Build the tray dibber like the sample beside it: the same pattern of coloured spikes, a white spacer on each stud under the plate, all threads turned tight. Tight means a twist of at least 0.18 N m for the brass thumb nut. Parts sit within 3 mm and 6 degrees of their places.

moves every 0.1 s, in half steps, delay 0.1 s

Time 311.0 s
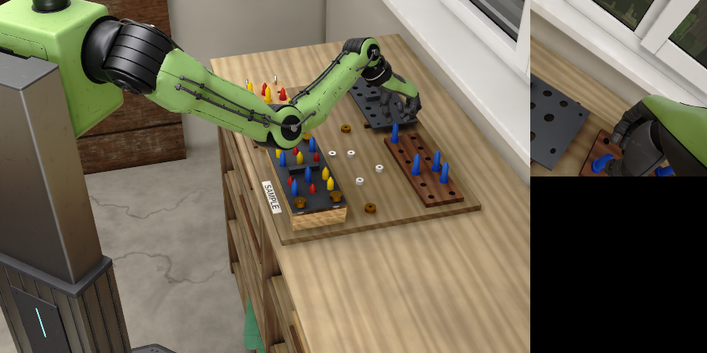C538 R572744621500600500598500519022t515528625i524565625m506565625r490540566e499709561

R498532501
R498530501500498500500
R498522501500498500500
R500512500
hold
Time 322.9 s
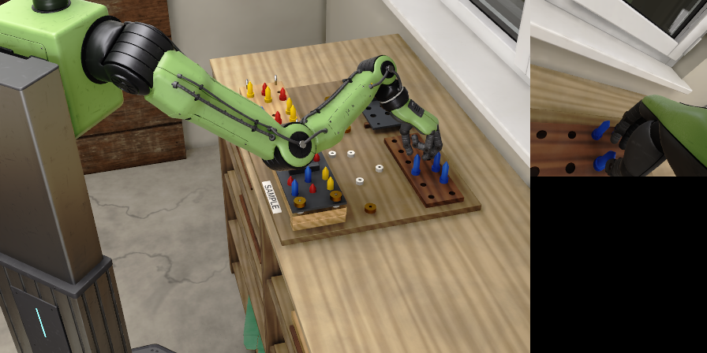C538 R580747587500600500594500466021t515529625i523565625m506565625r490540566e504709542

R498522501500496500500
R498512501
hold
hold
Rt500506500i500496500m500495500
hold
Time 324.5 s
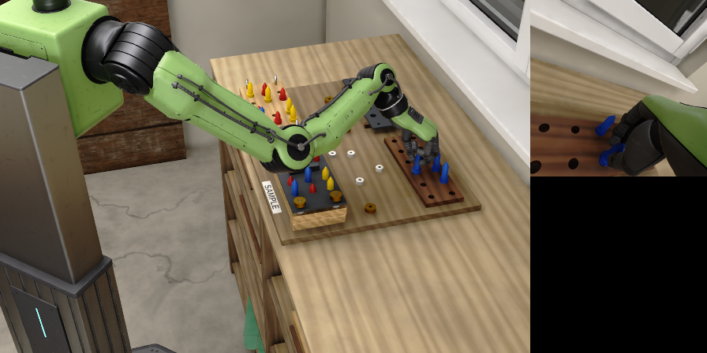C538 R579745588500600500594500466007t515537625i524559625m507558626r490540563e504709542

R441458541500484500500i499496499m500495498r500501498
R424470551500474500500
R418478554500468500500
R421480556500464500500
R425482555499464502500
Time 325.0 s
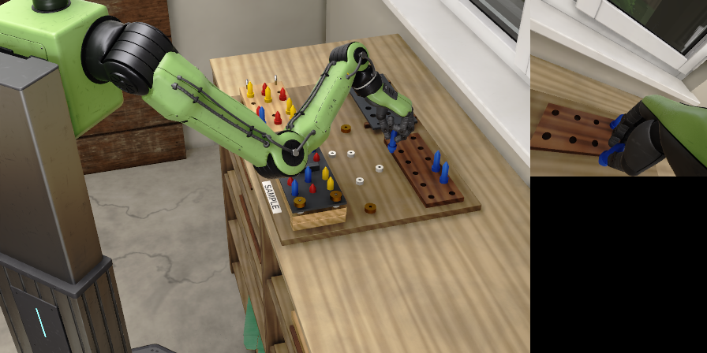C538 R560737600501600500599499490006t515537625i524558625m507558626r490541561e498715543

R429484553499466502500
R430484551501466502500
R431484548500466500500
R433484548500464500500
R433484548500464500500
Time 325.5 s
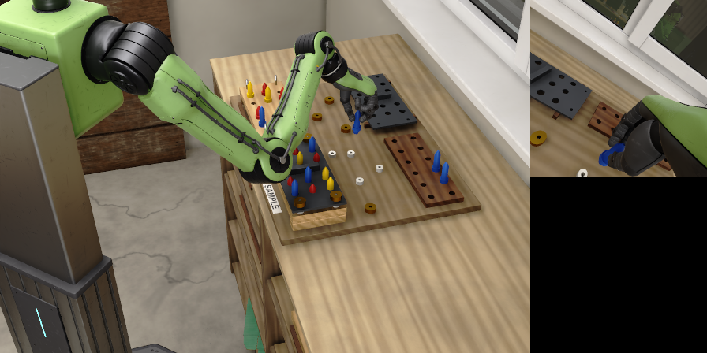C538 R541732613501600500597500523006t515537625i524558625m507558626r490541561e491721549

R434484550501466502500
R433484548501466502500t501507498i499497499
R433484548500464500500
R433486548500464500500
R433484546501466502500
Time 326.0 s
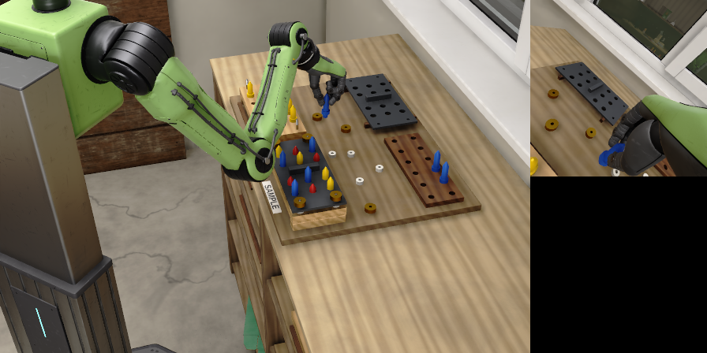C538 R526728624501600500586500550006t516537625i524558625m507558626r490541561e481725558

R433484546501466502500
R435484547500466500500
R434484545500464500500
R433488546500464500500
R433494546501466502500
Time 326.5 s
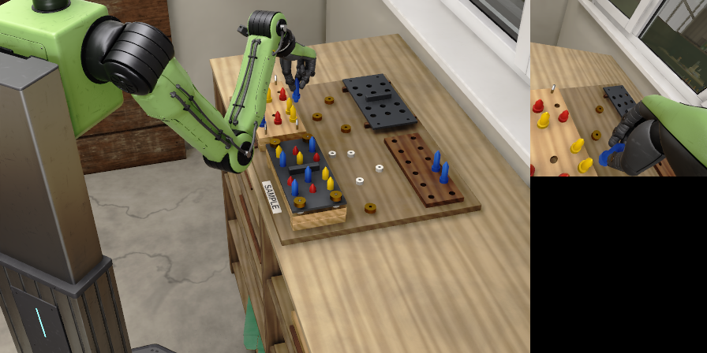C538 R508724636500600500566500575006t516537625i524558625m507557626r490541561e469726570

R445518538501472502500
R464556526500482500500
R481576512500490500500
R492566502
R498542501
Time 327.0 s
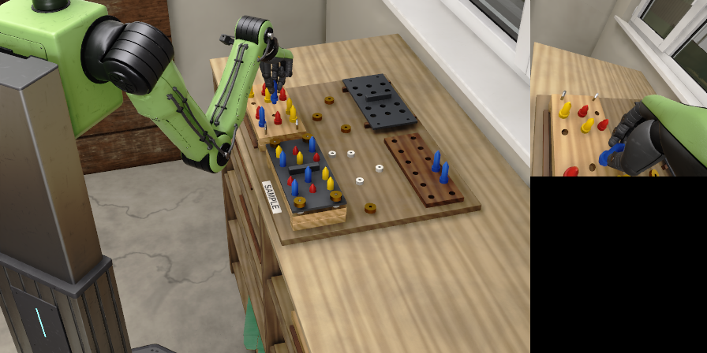C538 R498736643500600500550500587006t516537625i524558625m507557626r490541561e459730569

R500518500
hold
R500500500
hold
R500504500
R501512502
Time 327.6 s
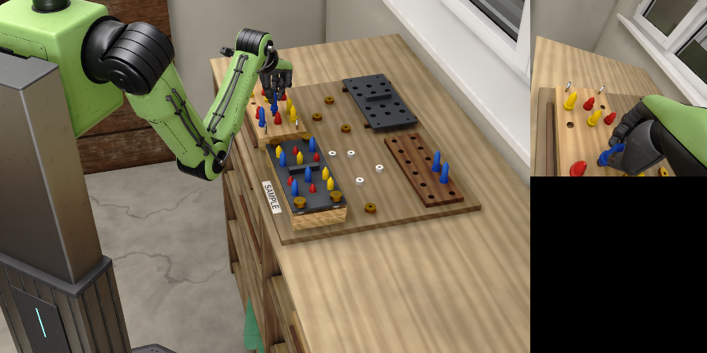C538 R498739643500600500550500586006t516537625i524558625m507557626r490541561e458730568

R501518502
R500520500
R499514498
hold
R500502500
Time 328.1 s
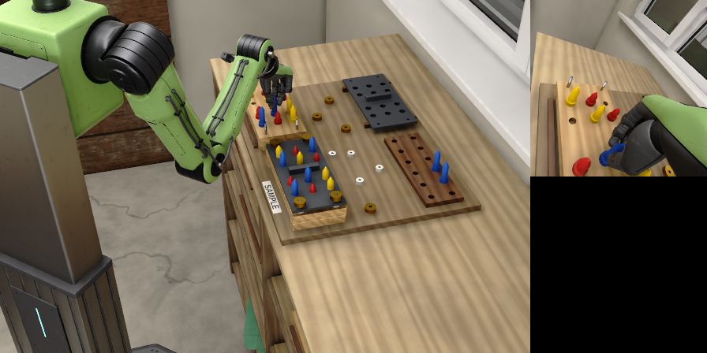C538 R498743643500600500550500586006t516536625i524558625m507557626r490541561e458731566

hold
hold
Rt501503499i500499500m500498499
Rt500501500i500500501m500500501
Rt500499500i500502500m500502500
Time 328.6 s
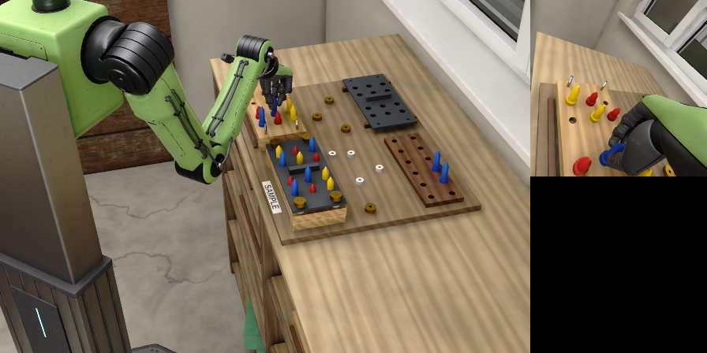C538 R498743643500600500550500586008t516535625i524559626m507558626r490541561e458731566

Rt500497500i500503500m500503500
Rt500496499i500504499m500504499
R501500502t500492500i500507500m500507500r500500501
Rt499494500i500504500r500499503
Rt499497500r500499504
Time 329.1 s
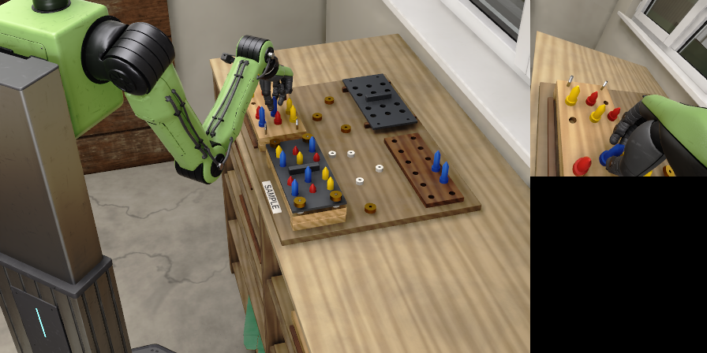C538 R498743643500600500550500586022t515528625i524565626m507565626r490541563e458731566

Rr500499504
hold
R500488500
R500466500
R514454491500508500500
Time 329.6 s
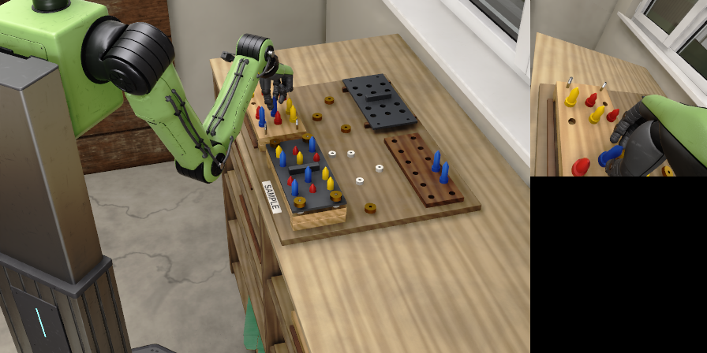C538 R498740643500600500550500586022t515528625i524565626m507566626r490540566e458730567

R537458478500520500500
R559474467500528500500
R569490460500532500500
R573500459500534500500
R573504459500536500500
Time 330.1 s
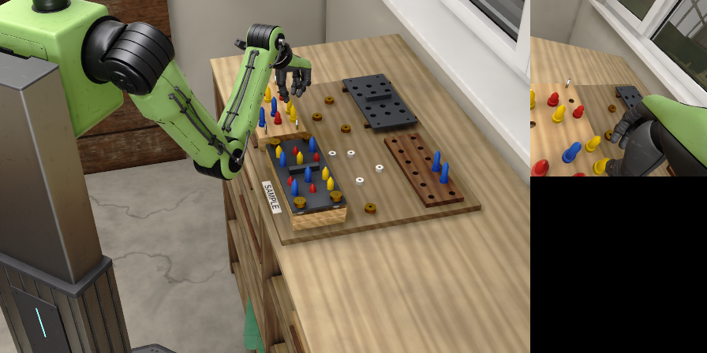C538 R515734634500600500573500569022t515528625i524565626m507566626r490540566e471728563

R573502459500536500500
R572502457500536500500
R572502457500534500500
R574502456499534498500
R575502458499534498500
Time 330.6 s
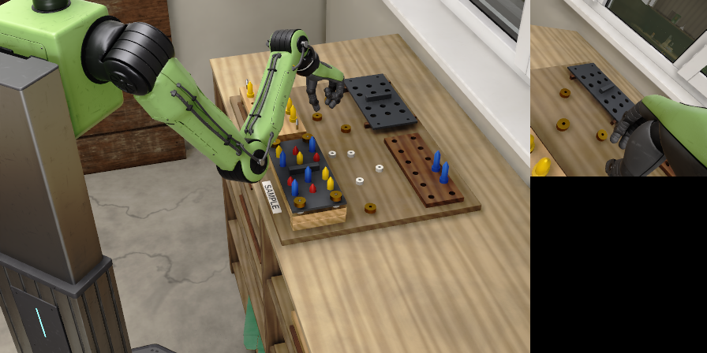C538 R532735624500600500590500544022t515528625i524565626m507566626r490540566e484724555

R574502456500536500500
R576502456500536500500
R578502455500534500500
R580502452499534498500
R581502450499534498500
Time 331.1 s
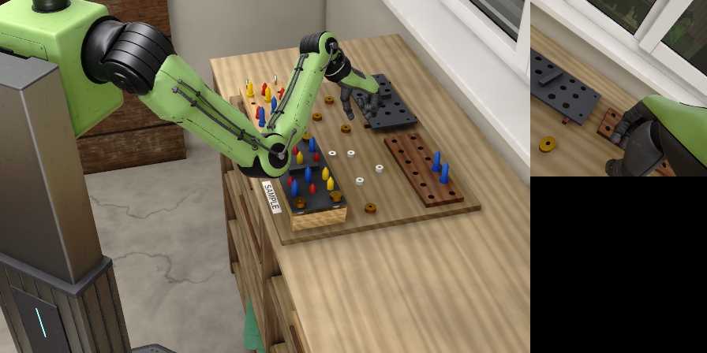C538 R555736611500600500600500510022t515528625i524565626m507566626r490540566e494717550

R585502449500534500500
R589502448500534500500
R592502446500532500500
R592502445499528498500
R590502445499522498500
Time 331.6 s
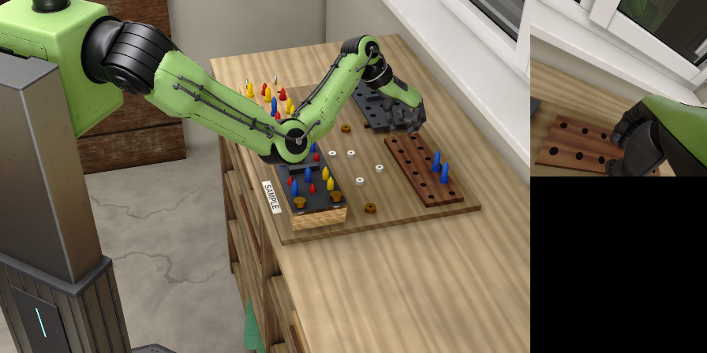C538 R579737597500600500598500481022t515528625i524565626m507566626r490540566e504707549

R587504448499516498500
R569512458499510498500
R539528476
R515530489499498498500
R503514497
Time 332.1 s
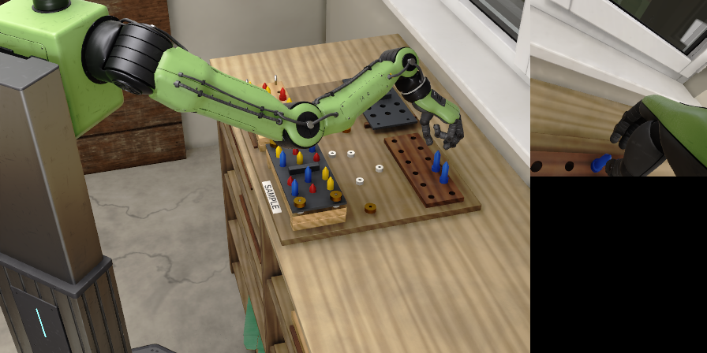C538 R592742590500600500597500475022t515528625i524565626m507566626r490540566e509701550

R499502498
R499500498500500500500
R500500500
hold
R498504501
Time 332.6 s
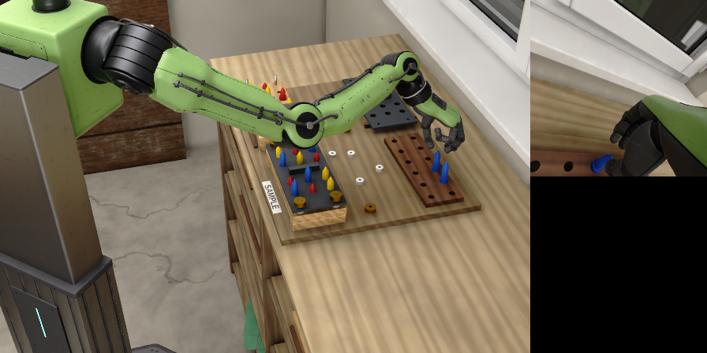C538 R592742590500600500597500476022t515528625i524565626m507566626r490540566e509701550

R498512501
R498522501500498500500
R500530500500496500500
R500532500500496500500
R500528500500496500500
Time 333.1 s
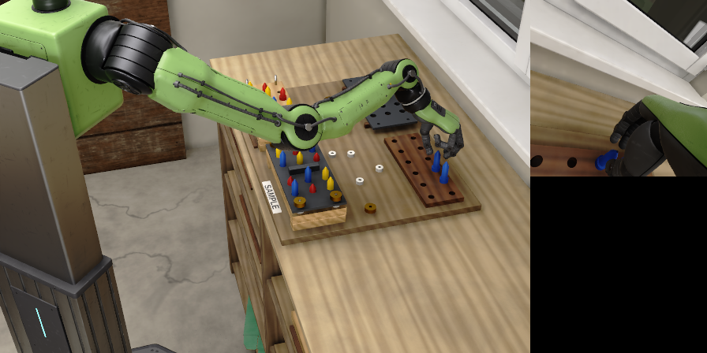C538 R592749590500600500598500478022t515528625i524565626m507566626r490540566e508702550

R498518501
hold
hold
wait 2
Rt500505500i500495500m499495500
Rt500506500i500494500m499494500
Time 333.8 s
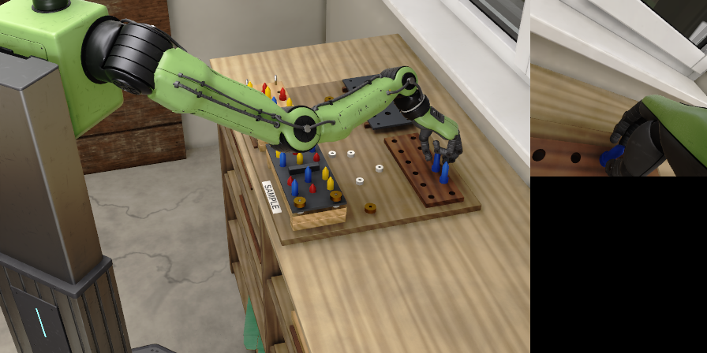C538 R592750590500600500598500479021t515529625i524565626m507565626r490540566e508703550

Ri500494500m500494500
Rt500505500i500494500m500494500
Rt500505500i500494500m500494500
Rt500505500i500494500m500494500
Rt500503499i499497499m500498499
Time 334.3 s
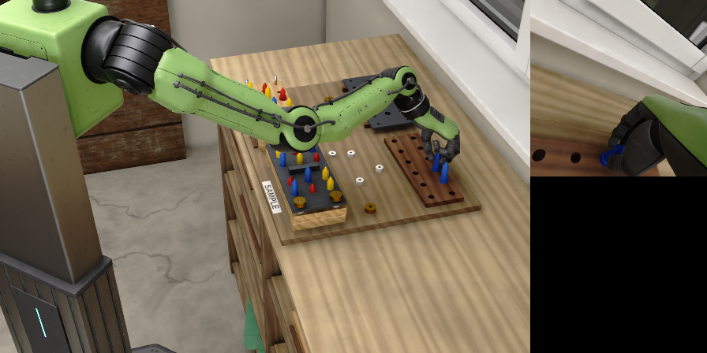C538 R592750590500600500598500479007t515535625i525556626m506557627r490540566e508703550

Rt501506498m500498498r500501498
R500498500r500500497
R500482500500502500500
R497464503500504500500t500505498i499497499r500500497
R479456519500500500500
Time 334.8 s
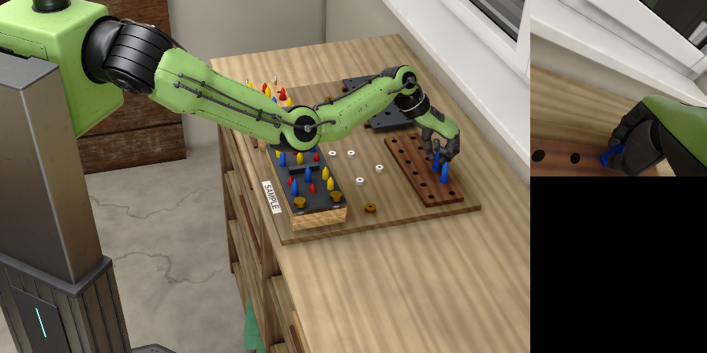C538 R592747590500600500597500477007t515535625i524557626m506557626r490540563e508702550

R457460538500492500500
R438474557500482500500
R428486566500476500500
R423492570500470500500
R423492570500468500500
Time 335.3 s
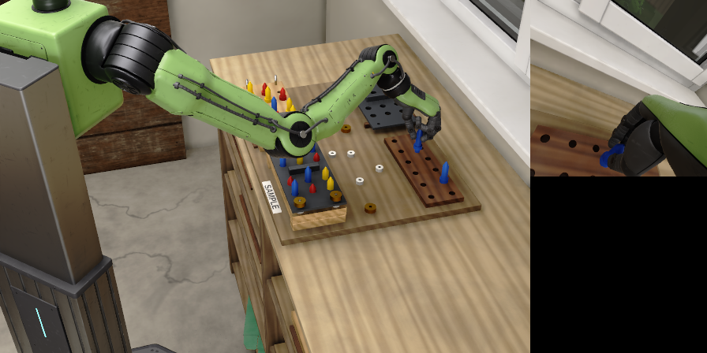C538 R578740603501600500600499491007t515535624i524557626m506557626r490541561e503709551

R426492571501466502500
R428494570501466502500
R429494568501466502500
R430494565500466500500
R432494565500466500500
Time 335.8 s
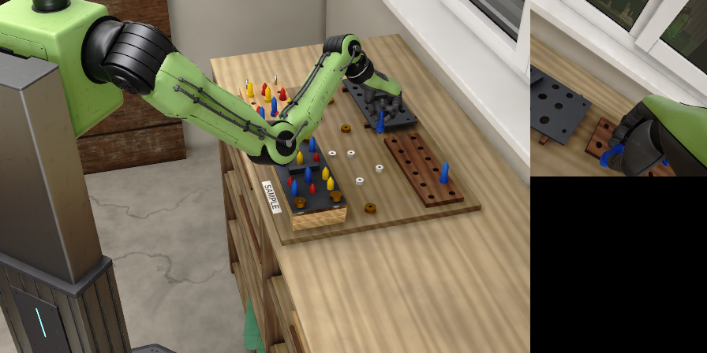C538 R556738622500600500597499526007t515535624i524557626m506557626r490541561e494715557

R430494565500466500500
R432492565501466502500
R432492565500466500500
R430492565500466500500
R430494564501466502500
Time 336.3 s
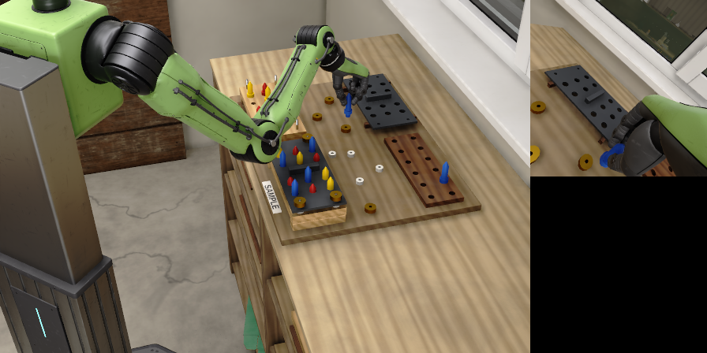C538 R538736639500600500584500555007t515535624i524557626m506557626r490541561e485719567

R428494564501466502500
R428492566500466500500
R428492566500466500500
R426492567500466500500
R424494567501466502500
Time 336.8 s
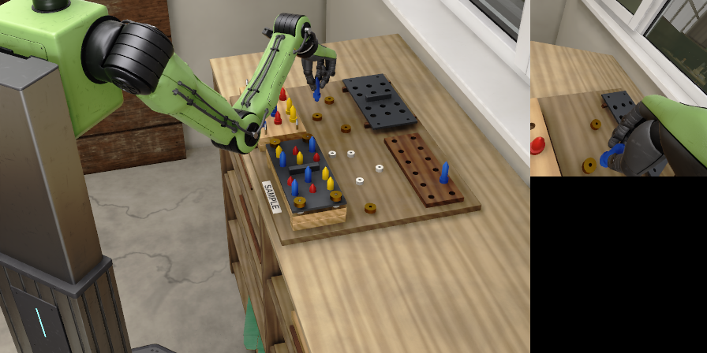C538 R521734654500600500565500576007t515535624i524557626m506557626r490541561e474719579

R425494569501466502500
R426496567500468500500
R435504560500472500500
R455522539500482500500
R477534520
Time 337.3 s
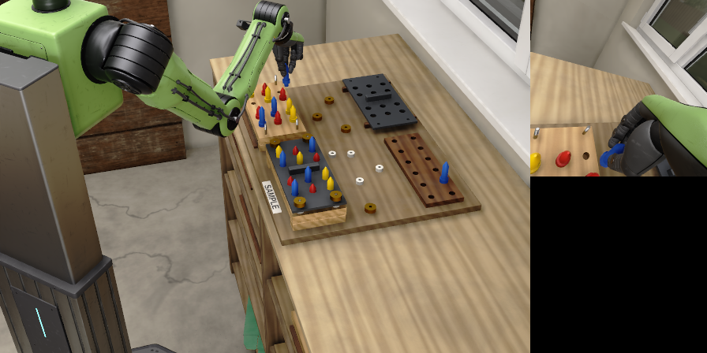C538 R503734671500600499540500591007t515535624i524557626m506557626r490541561e464715589

R491526505502498501500
hold
hold
R500500500500500500500
R500502500
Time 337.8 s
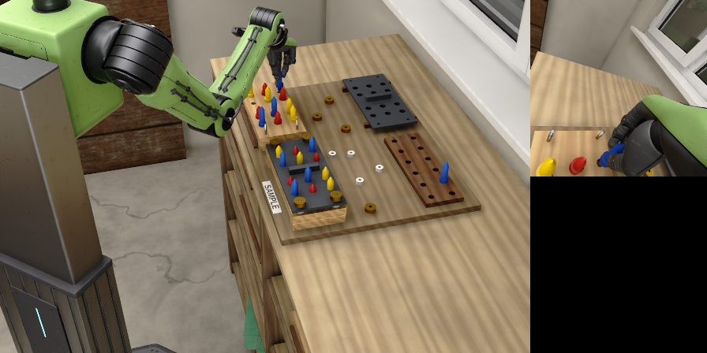C538 R501739672500600500539500592007t515535624i524557626m506557626r490541561e463716589

R499508502
R499516502
R499522502
R501520502
R500512500
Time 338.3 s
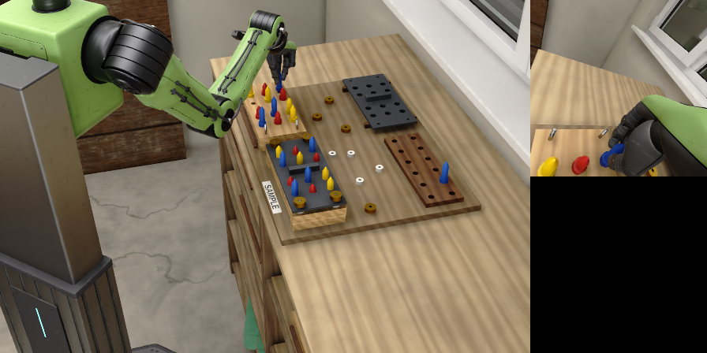C538 R501742673500600500539500592007t515535624i524557626m506557626r490541561e462717588

hold
hold
hold
Rt500503499m500499499
Rt500501500i500499500m500499500
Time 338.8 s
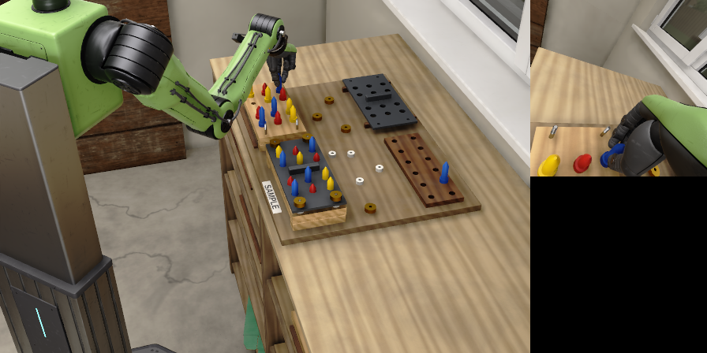C538 R501743673500600500539500592007t515535624i524557626m506557625r490541561e462717588

Rt500499500i500501500m500501500
Rt500498500i500503500m500502500
Rt500497500i500504500m500504500
Rt500496500i500505500m500505500
Rt500495500i500507500m500507500r500500502
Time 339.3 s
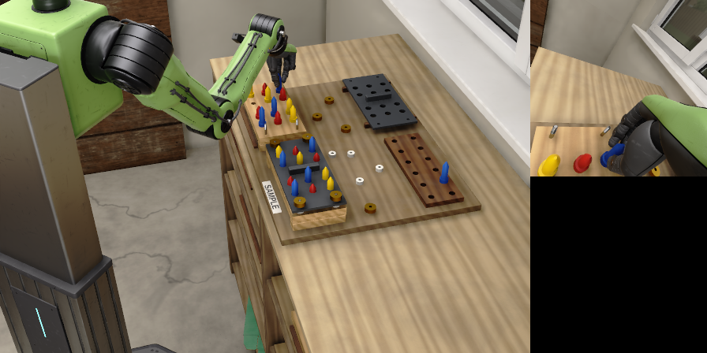C538 R501743673500600500539500592014t515532624i524561626m506560625r490541561e462717588

Rr500500503
Ri500503500r500500504
hold
R500496500r500500502
R500476500
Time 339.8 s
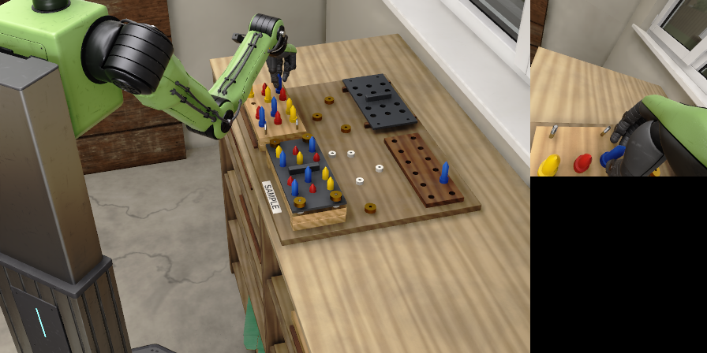C538 R501743673500600500539500592023t515528624i524566626m506566625r490540565e462717588

R503456497
R523452478500510500500
R545460455500520500500
R562478437500528500500
R572496428500532500500
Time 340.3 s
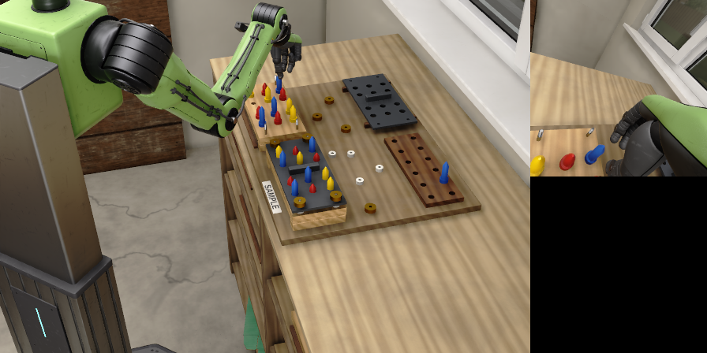C538 R510733665500600501550499586023t515528624i524566626m506566625r490540566e468717585

R574504427498534501500
R570504428498534501500
R569502431500534500500
R569504431500536500500
R569502431500536500500
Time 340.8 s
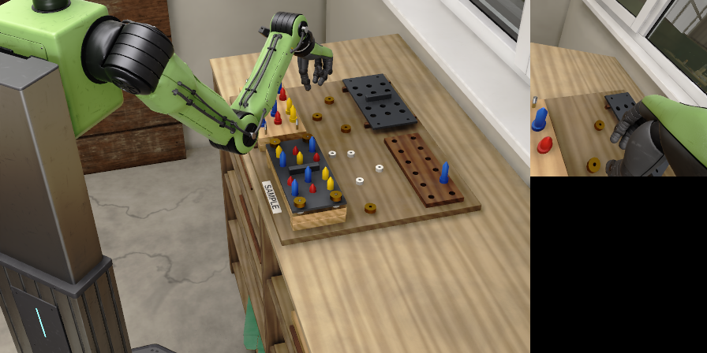C538 R526734648500600500573500568023t515528624i524566626m506566625r490540566e479720572

R567502431500534500500
R565502434500534500500
R566502436500534500500
R566504436498534501500
R564504434498534501500
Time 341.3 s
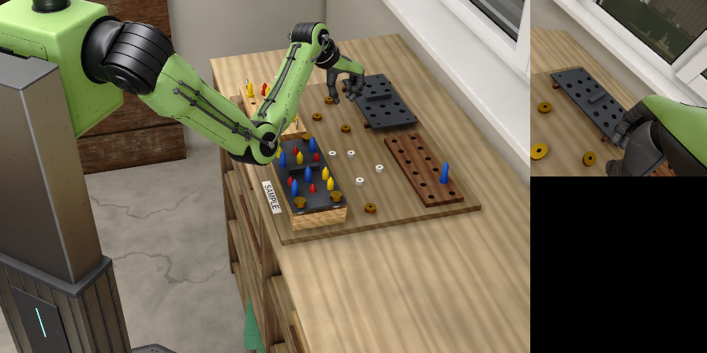C538 R544735630500600501591500541023t515528624i524566626m506566625r490540566e490718561

R562502435500534500500
R562502437499534498500
R562500437500534500500
R562500437500536500500
R562502435500536500500
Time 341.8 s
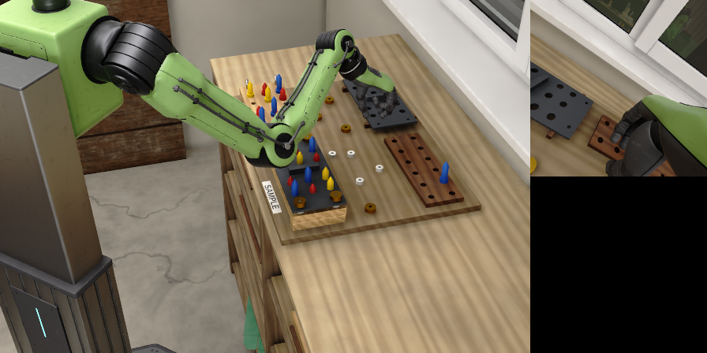C538 R563736612500600500600500506023t515528624i524566626m506566625r490540566e498713552

R564502434499534498500
R565502432499534498500
R566502429500534500500
R570502428500534500500
R573502425500532500500
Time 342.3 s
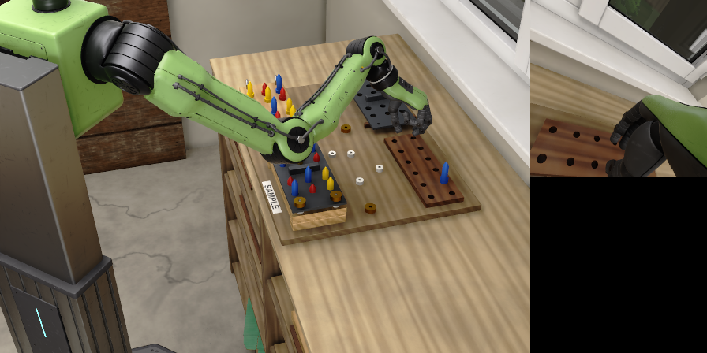C538 R581737594500600500597500474023t515528624i524566626m506566625r490540566e506705547

R571502426499528498500
R563506432499522498500
R542520452
R521532475
R507524489
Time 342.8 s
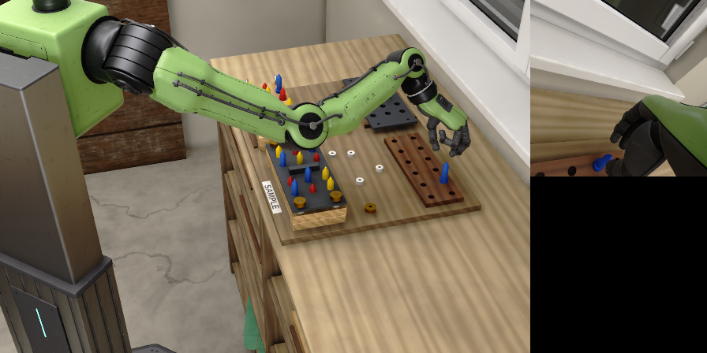C538 R594740580500600500591500459023t515528624i524566626m506566625r490540566e511699546

hold
hold
hold
hold
R498508501
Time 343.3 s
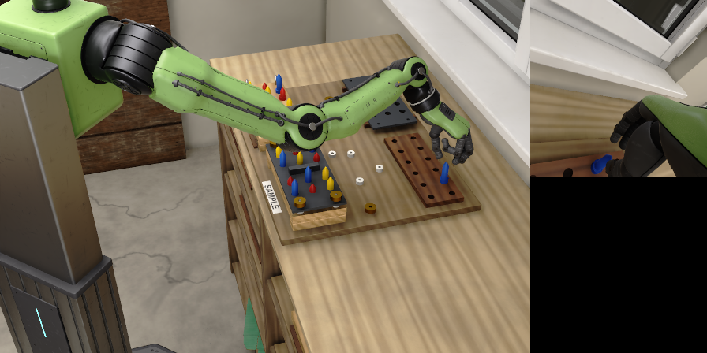C538 R595742579500600500591500459023t515528624i524566626m506566625r490540566e511699546

R496518499
R496528501500498500500
R498532501500496500500
R500530500500496500500
R500524500500496500500
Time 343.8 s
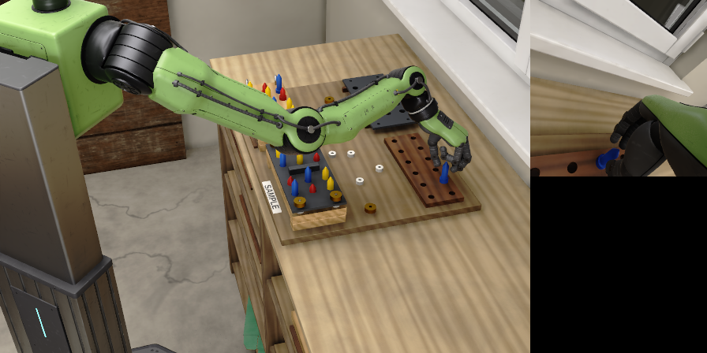C538 R594749579500600500592500461023t515528624i524566626m506566625r490540566e509701546

hold
R498504501
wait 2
Rt500504500i500494499m500496500
Rt500505500i500493499m500495500
Rm500495500
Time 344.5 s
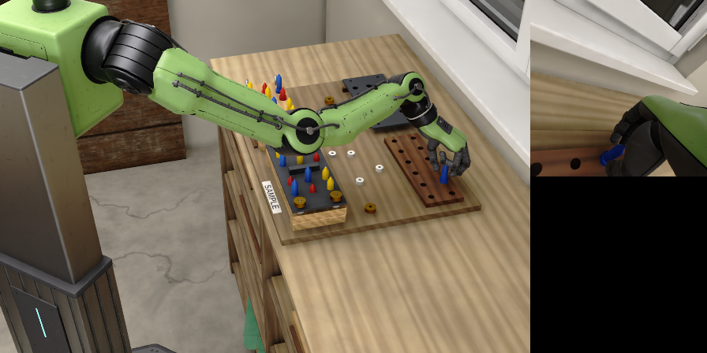C538 R594750579500600500593500462019t515530624i524563626m506564625r490540566e509702546

Rt500505500i500495500m500495500
Rt500504500i500496500m500495500
Rt500504500i500496500m500495500
Rt501500500i499500500m500495500
Rt501504499i499499500m500499499
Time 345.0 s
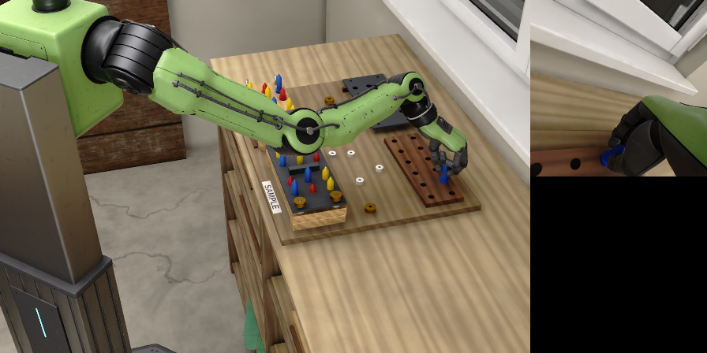C538 R594750579500600500593500462008t515534625i524557626m506557626r490540566e509702546

R500496500t501506498i499498499r500500498
R500480500500504500500t500507498i500497499m500499499r500500497
R495460504500506500500i500496499m500497499
R472454519r500500497
R447458537500498500500
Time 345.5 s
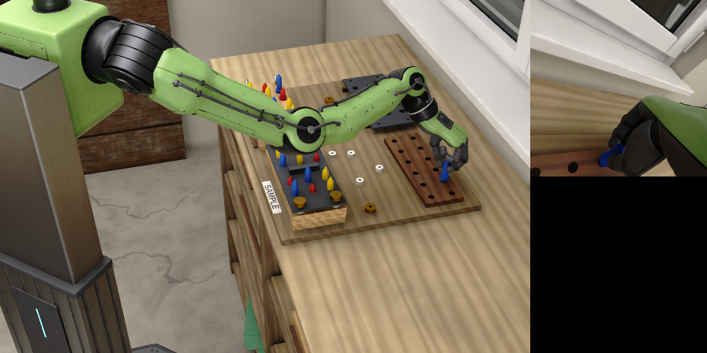C538 R594745579500600500592500460007t515535624i524557626m507557626r490540563e509701545

R427468554500488500500
R414478562498480501500
R411484565499474502500
R412484567501468502500
R416484566501464502500
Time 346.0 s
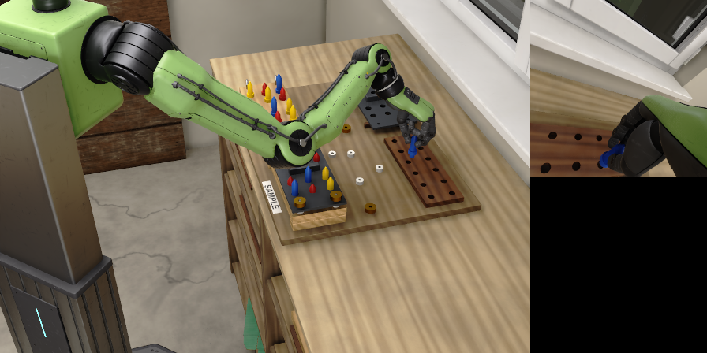C538 R570737596501600500598499478007t515535624i524557626m507557626r490541561e502710544

R420486560501464502500
R424486559501464502500
R425486556501464502500
R427486556500464500500
R429488553500464500500
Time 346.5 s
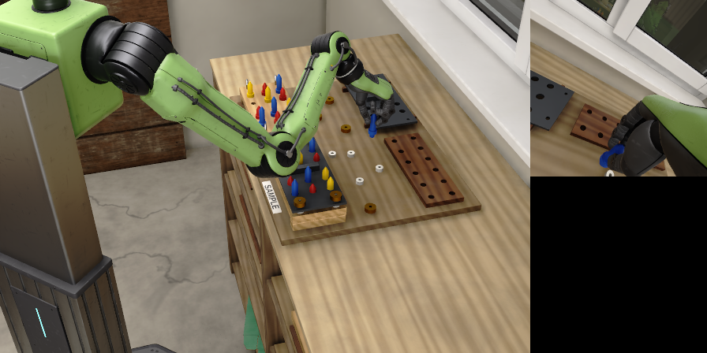C538 R550733611500600500599500512007t515535624i524557626m507557626r490541561e494718548

R430488553500464500500
R430488553501464502500
R430488553501464502500
R430486553500464500500
R432486550500464500500
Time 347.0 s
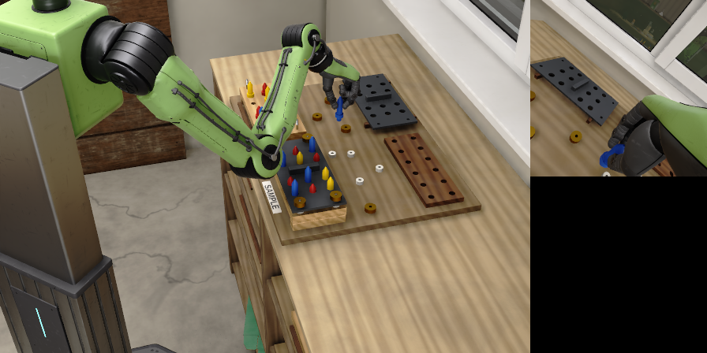C538 R532729624500600500590500544007t515535624i524557626m507557626r490541561e485723557

R432486550500464500500
R430488553500464500500
R430486553501464502500
R430486551500464500500
R430486551500464500500
